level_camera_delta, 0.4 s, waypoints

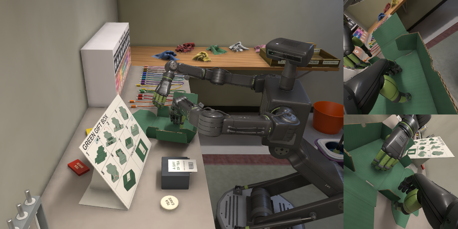R -44 724 1415, -23 97 5, -20 0 -98, 35, tips 15 22 124, 21 72 125, 4 72 125, -13 72 122, -28 75 109. L 58 787 1286, -1 100 1, 7 1 -100, 69, tips 16 -4 124, 21 -87 125, 4 -89 125, -13 -89 121, -27 -91 108. Base. Camera 804, 1 49 87, 100 -2 0

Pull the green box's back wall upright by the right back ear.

R500527501500500500501t500500500i500500500m500500500r500500500l500500500 L501512498498500500499t499498500i500499501m500500500r500500500l500500500 B500500500
